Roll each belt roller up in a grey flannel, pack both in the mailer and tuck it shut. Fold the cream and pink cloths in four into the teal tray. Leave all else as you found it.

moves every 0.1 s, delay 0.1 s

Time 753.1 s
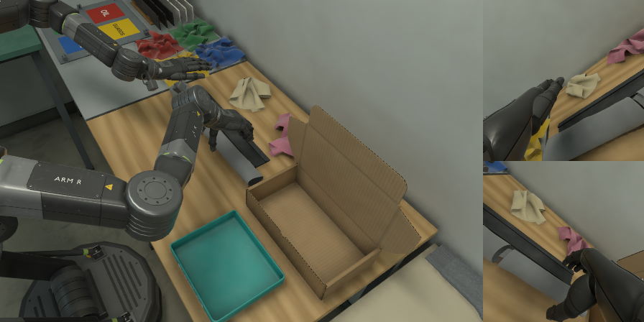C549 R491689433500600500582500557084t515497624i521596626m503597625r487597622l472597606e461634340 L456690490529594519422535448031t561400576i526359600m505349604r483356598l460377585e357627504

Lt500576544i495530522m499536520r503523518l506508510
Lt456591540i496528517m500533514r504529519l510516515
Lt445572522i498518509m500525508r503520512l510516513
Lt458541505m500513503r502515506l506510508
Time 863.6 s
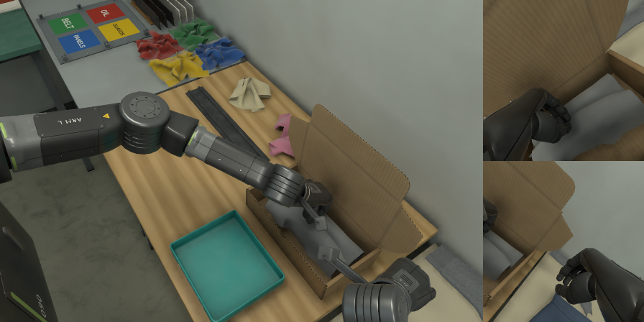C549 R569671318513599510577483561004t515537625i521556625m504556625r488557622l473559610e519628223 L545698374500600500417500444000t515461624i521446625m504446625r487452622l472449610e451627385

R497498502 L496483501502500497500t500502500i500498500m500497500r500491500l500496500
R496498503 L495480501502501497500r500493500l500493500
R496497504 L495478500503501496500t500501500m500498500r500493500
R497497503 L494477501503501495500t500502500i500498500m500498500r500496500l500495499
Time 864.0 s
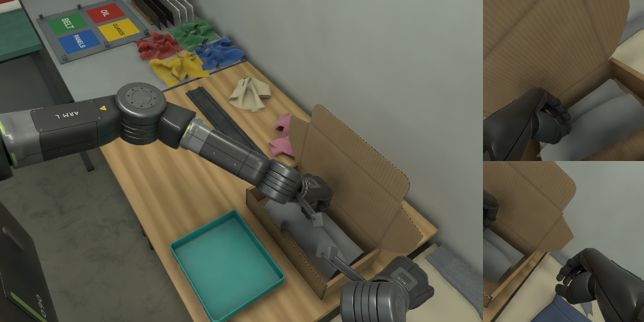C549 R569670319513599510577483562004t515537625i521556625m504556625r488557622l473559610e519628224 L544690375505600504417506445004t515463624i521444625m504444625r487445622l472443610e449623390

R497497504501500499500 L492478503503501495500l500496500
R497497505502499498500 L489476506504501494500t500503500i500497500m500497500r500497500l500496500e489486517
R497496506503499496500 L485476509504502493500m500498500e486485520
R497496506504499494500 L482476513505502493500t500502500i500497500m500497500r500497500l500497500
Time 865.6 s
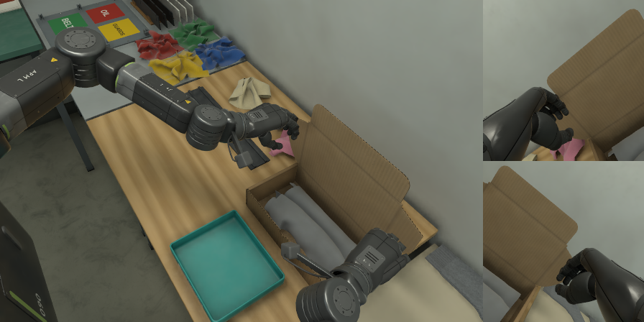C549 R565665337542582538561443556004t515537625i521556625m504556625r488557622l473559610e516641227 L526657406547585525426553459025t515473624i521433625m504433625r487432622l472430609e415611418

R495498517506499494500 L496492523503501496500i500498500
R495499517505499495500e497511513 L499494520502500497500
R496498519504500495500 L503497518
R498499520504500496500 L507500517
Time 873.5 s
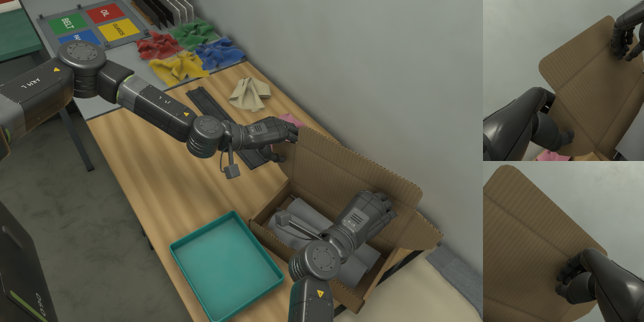C549 R567665359552571548551429548004t515537625i521556625m504556625r488557622l473559610e513652247 L529667401555582517422557475030t515475624i520431625m504431625r487430622l472429609e414619418

Li501501500
hold
hold
hold
Li500500501
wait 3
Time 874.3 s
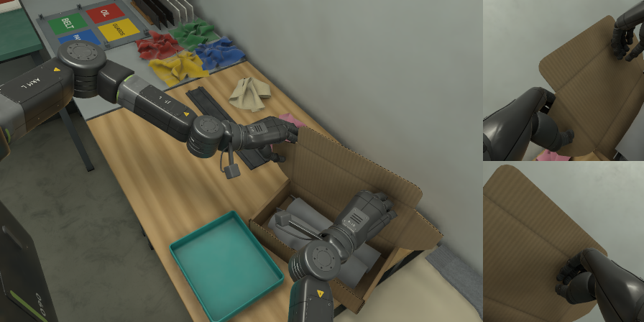C549 R567665359552571548551429548004t515537625i521556625m504556625r488557622l473559610e513652247 L529667401555582517422557475030t515475624i521430626m504431625r487430622l472429609e414619418

Rm501500500 Li500501499
hold
Li500501499
hold
hold
hold
hold
Rm499500500
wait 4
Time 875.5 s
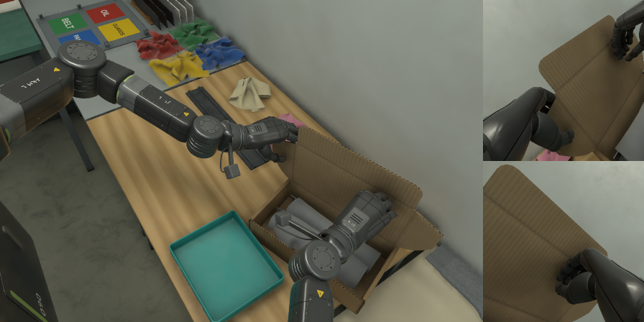C549 R567665359552571548551429548004t515537625i521556625m504556625r488557622l473559610e513652247 L529667401555582517422557475029t515475624i521431625m504431625r487430622l472429609e414619418

hold
Li500500501
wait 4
Li500500499
hold
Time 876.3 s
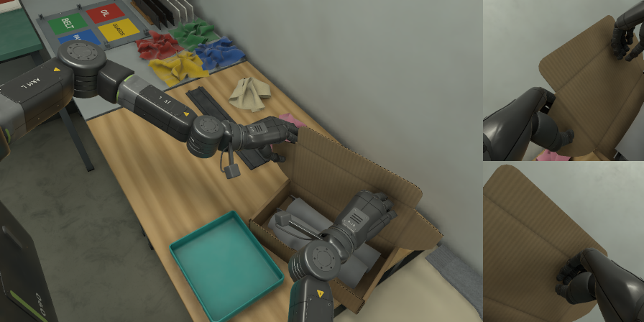C549 R567665359552571548551429548004t515537625i521556625m504556625r488557622l473559610e513652247 L529667401555582517422557475030t515475624i521431625m504431625r487430622l472429609e414619418

hold
hold
Li500501500
hold
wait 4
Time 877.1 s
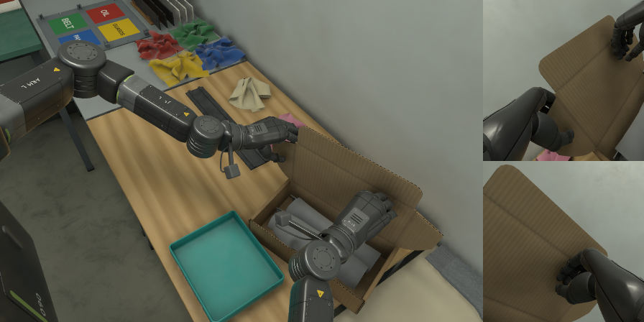C549 R567665359552571548551429548004t515537625i521556625m504556625r488557622l473559610e513652247 L529667401555582517422557475029t515475624i521431625m504431625r487430622l472429609e414619418

hold
hold
hold
hold
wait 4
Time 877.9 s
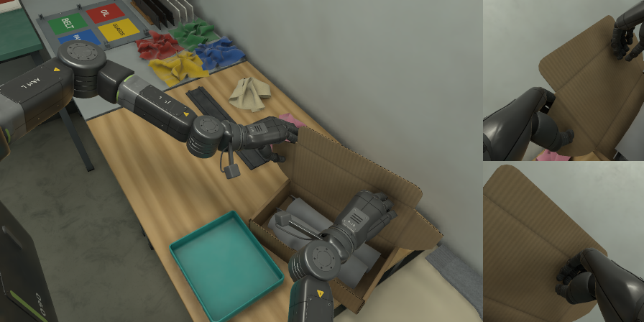C549 R567665359552571548551429548004t515537625i521556625m504556625r488557622l473559610e513652247 L529667401555582517422557475029t515475624i521431625m504431625r487430622l472429609e414619418

hold
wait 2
Li500500501
hold
hold
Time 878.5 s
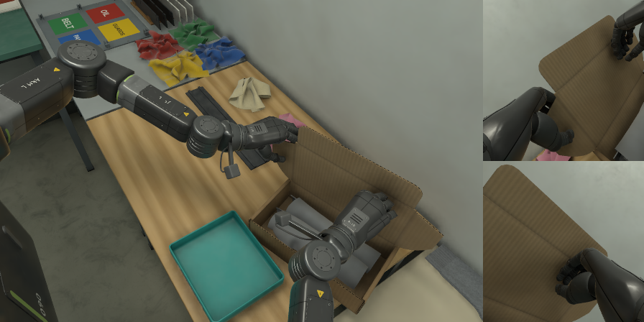C549 R567665359552571548551429548004t515537625i521556625m504556625r488557622l473559610e513652247 L529667401555582517422557475030t515475624i521430626m504431625r487430622l472429609e414619418

hold
Li501501499
hold
hold
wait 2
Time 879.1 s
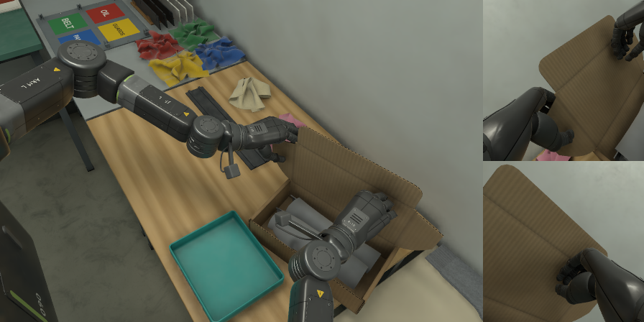C549 R567665359552571548551429548004t515537625i521556625m504556625r488557622l473559610e513652247 L529667401555582517422557475029t515475624i522431625m504431625r487430622l472429609e414619418

Li499500500
hold
hold
hold
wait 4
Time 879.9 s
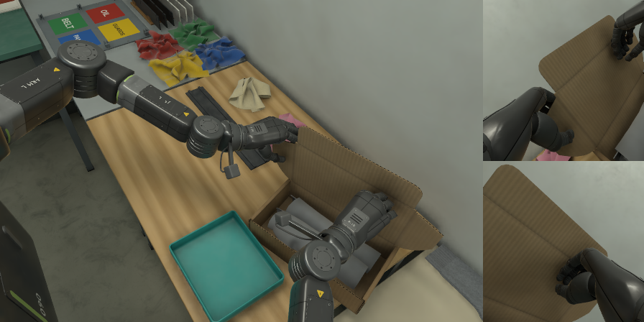C549 R567665359552571548551429548004t515537625i521556625m504556625r488557622l473559610e513652247 L529667401555582517422557475030t515475624i521431625m504431625r487430622l472429609e414619418

hold
hold
hold
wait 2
R498499495498500502500
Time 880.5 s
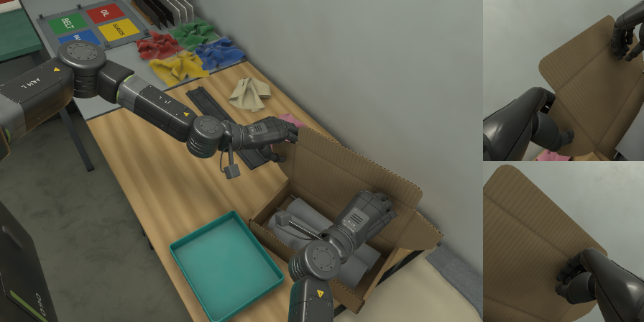C549 R567665359552571548551429548004t515537625i521556625m504556625r488557622l473559610e513652247 L529667401555582517422557475030t515475624i521431625m504431625r487430622l472429609e414619418

R496499491497499504500
R495499486495499505500e508484487
R494500483494499506500 Li501500500
R495500482494498506500
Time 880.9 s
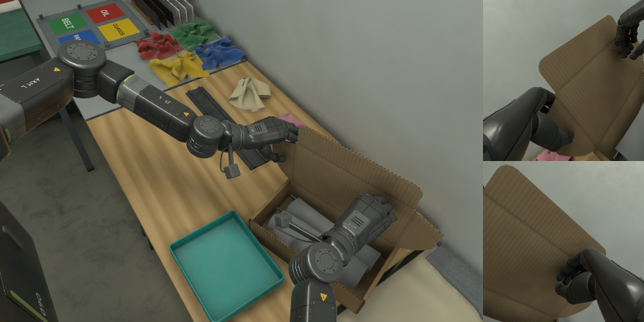C549 R566665355547576545555435553004t515537625i521556625m504556625r488557622l473559610e516646242 L529667401555582517422557475030t515475624i521431625m504431625r487430622l472429609e414619418

R496501481494498507500
R498501480494498507500
R500502479494498506500
R503504476494499506500
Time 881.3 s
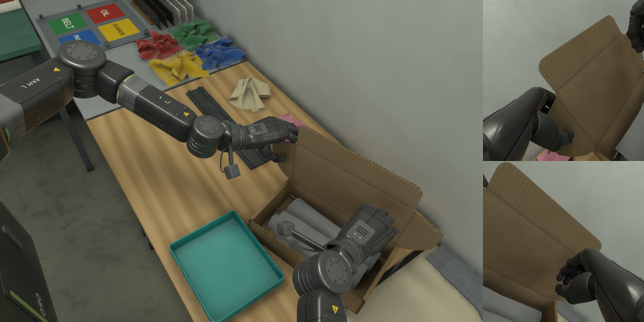C549 R564666347538584539559445559004t515537625i521556625m504556625r488557622l473559610e518640235 L529667401555582517422557475030t515475624i522431625m504431625r487430622l472429609e414619418

R504505474494499506500 Li499500500
R505506473494499506500
R507507473493498506500
R506509474494498506500
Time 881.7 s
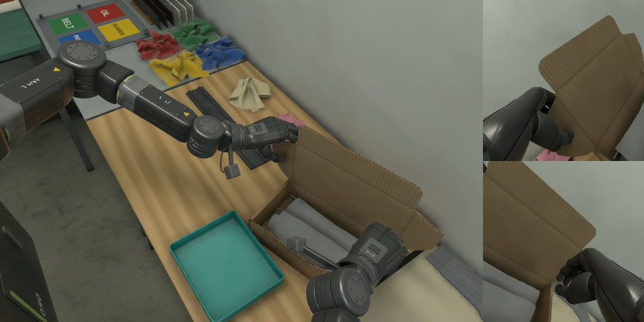C549 R566669336530590532562456565004t515537625i521556625m504556625r488557622l473559610e519634227 L529667401555582517422557475030t515475624i521430625m504431625r487430622l472429609e414619418

R506510475494499505500
R504511478494499505500e501486490
R504511481494498505500e501487492 Li500501501
R503512484494498505500
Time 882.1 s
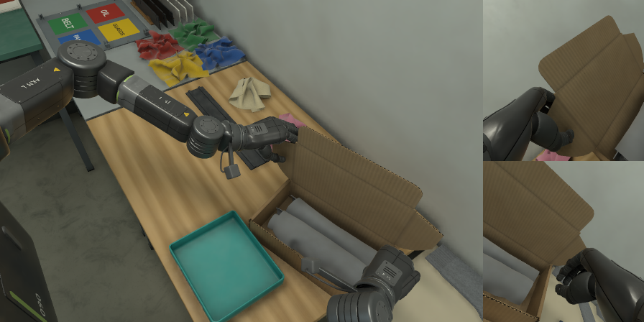C549 R569674326523594524564467569004t515537625i521556625m504556625r488557622l473559610e519629222 L529667401555582517422557475030t515475624i521430625m504431625r487430622l472429609e414619418

R502516486494497506500 Li501501500
R501518487494497505500
R501519488494497505500
R500519492495498504500
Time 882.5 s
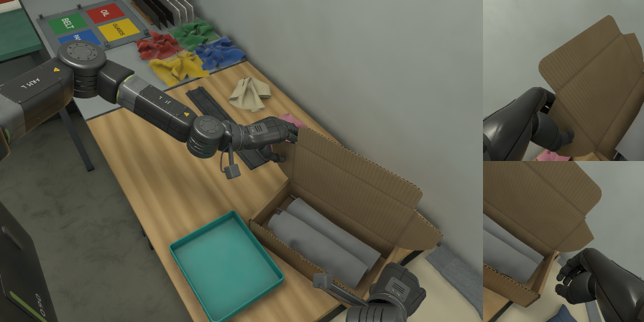C549 R570682320515597517563478574004t515537625i521556625m504556625r488557622l473559610e519627221 L529667401555582517422557475029t515475624i521431626m504431625r487430622l472429609e414619418

R500518495497498502500
R499517497499499501500
R499516499
R498514501
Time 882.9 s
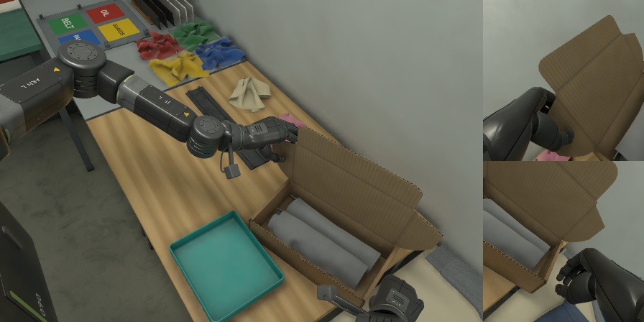C549 R570690318511598514562483577004t515537625i521556625m504556625r488557622l473559610e519630222 L529667401555582517422557475029t515475624i521431626m504431625r487430622l472429609e414619418

R498513501
R499510501 Li499500500
R499507501
R499504501
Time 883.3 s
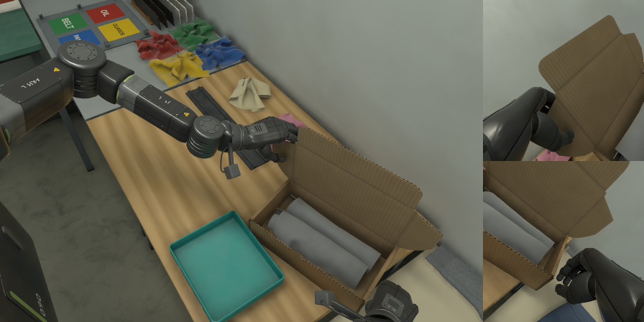C549 R570695318511598514562483577004t515537625i521556625m504556625r488557622l473559610e518632224 L529667401555582517422557475029t515475624i521431626m504431625r487430622l472429609e414619418

R499500500
hold
hold
hold
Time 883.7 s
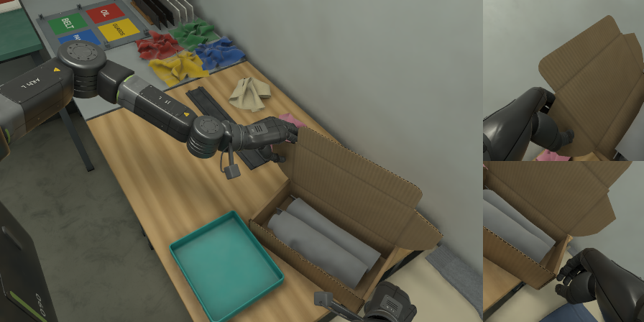C549 R570696319511598514562482577004t515537625i521556625m504556625r488557622l473559610e518632224 L529667401555582517422557475029t515475624i520431626m504431625r487430622l472429609e414619418

R499499500 Li501500499
hold
R498499500 L499499501
R496499501500501500500 L498499502i500499500
R495498502500502500500 L498498504500499500500
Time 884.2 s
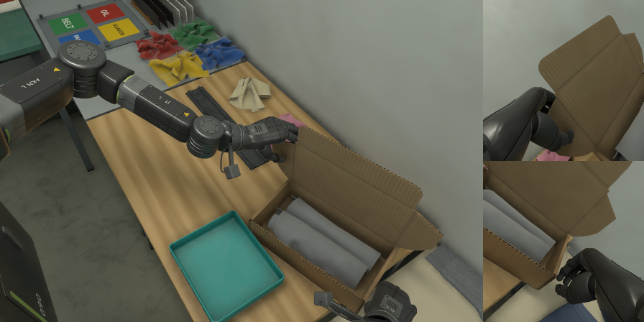C549 R570696319511598514562482576004t515537625i521556625m504556625r488557622l473559610e518632224 L529667401555582517422557475030t515475624i521431625m504431625r487430622l472429609e414619418

R493498503500502500500 L498498505i500500501
R492498503500502500500 L498498507501498500500
R492499503499503500500 L498499508501498500500
R491499504499503500500 L498499508500498499500
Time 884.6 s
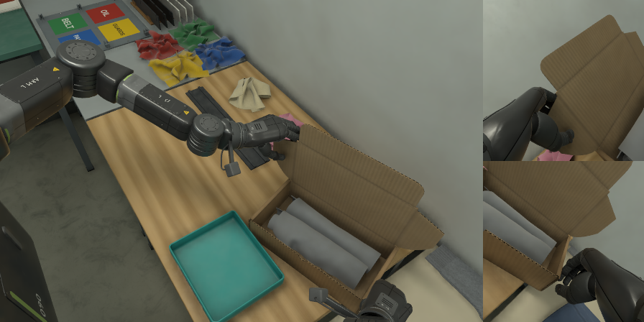C549 R567696319511599513565483574004t515537625i521556625m504556625r488557622l473559610e518634224 L529667403554582519422557474030t515475624i521430626m504431625r487430622l472429609e413619418

R491499504500503500500 L498499509500498499500
R490499504500503500500i500501501 L497499509500497500500
R490499504500503500500 L498498509
R491499503500503499500 L498498508500498500500
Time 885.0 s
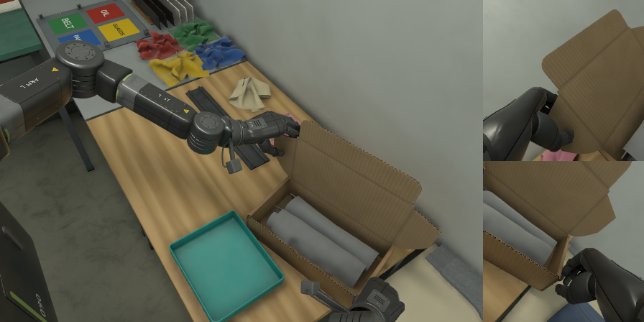C549 R564696321512599512568483571004t515537625i521556626m504556625r488557622l473559610e517635224 L528667407554582520423557471030t515475624i521431626m504431625r487430622l472429609e412620419

R492499503500503499500 L498498508500498500500e501498500
R493499503500503500500 L498499507500498500500e501497500
R493499503500502500500 L498499506500498500500e501498500
R494499502e502499502 L498499505e499499499
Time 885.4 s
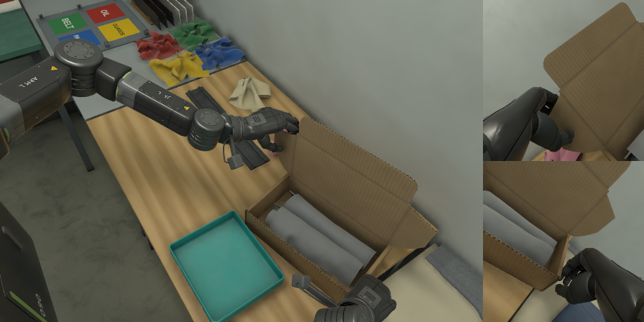C549 R561696322512599512571483568004t515537625i521557626m504556625r488557622l473559610e517637225 L528667410553582522424557469030t515475624i521431626m504431625r487430622l472429609e412619419

R495499502500501500500 L498499504
Ri500500499
hold
Ri500500499
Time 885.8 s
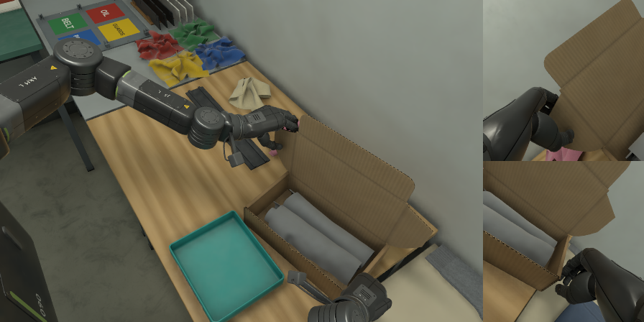C549 R560696323513599512572483567004t515537625i521556625m504556625r488557622l473559610e517637225 L528667411553582522424557469030t515475624i521431626m504431625r487430622l472429609e412619419

hold
hold
Ri501500501
L499499500500499499500
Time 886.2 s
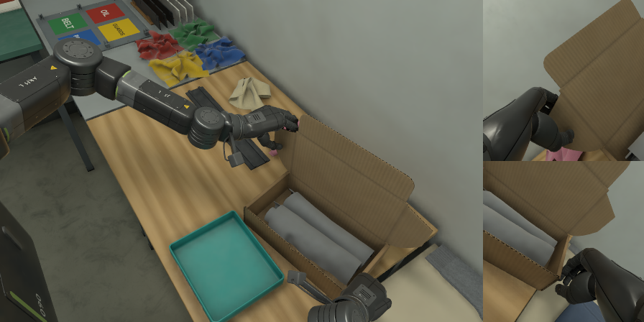C549 R560696323512599512572483567004t515537625i521556625m504556625r488557622l473559610e517637225 L528667411553582522424557469030t515475624i521431626m504431625r487430622l472429609e412619419

hold
L499499499500500500500
hold
Ri499500500
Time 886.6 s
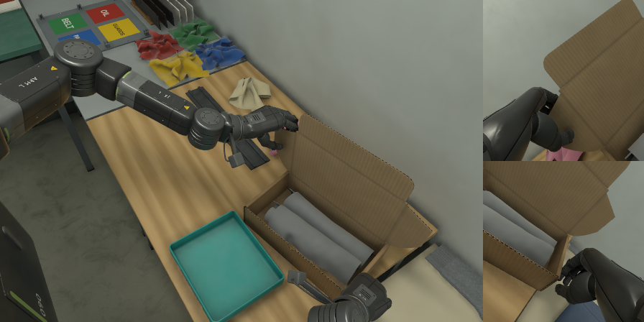C549 R560696323512599512572483567004t515537625i522556626m504556625r488557622l473559610e517637225 L528667411553582522425557468030t515475624i521431626m504431625r487430622l472429609e412619419

hold
hold
hold
hold
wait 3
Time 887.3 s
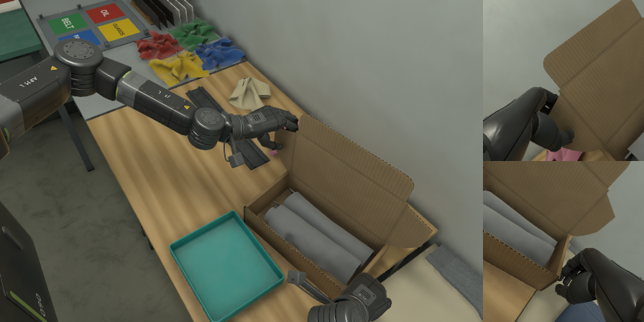C549 R560696323512599512572483567004t515537625i521556626m504556625r488557622l473559610e517637225 L528667411553582522424557468030t515475624i521431626m504431625r487430622l472429609e412619419

hold
hold
hold
hold
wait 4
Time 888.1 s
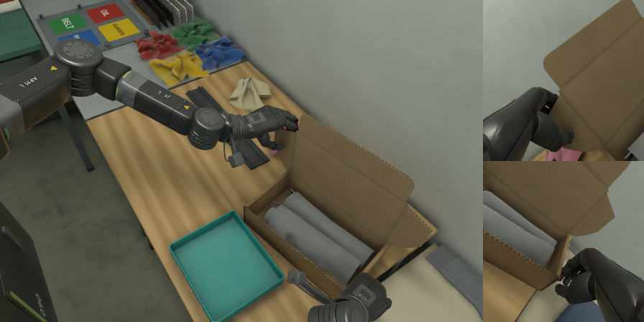C549 R560696323512599512572483567004t515537625i521556626m504556625r488557622l473559610e517637225 L528667411553582522425557468030t515475624i521431626m504431625r487430622l472429609e412619419

hold
hold
hold
hold
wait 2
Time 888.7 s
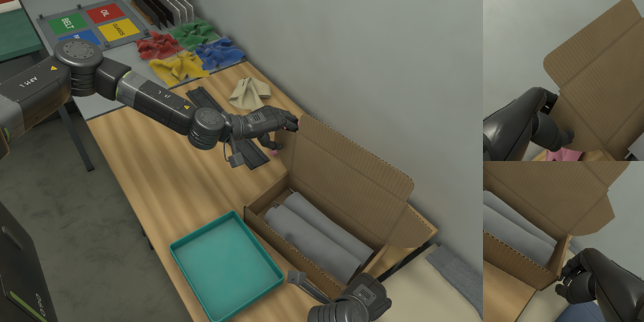C549 R560696323513599512572483567004t515537625i521556626m504556625r488557622l473559610e517637225 L528667411553582522425557468030t515475624i521431626m504431625r487430622l472429609e412619419

hold
hold
hold
hold
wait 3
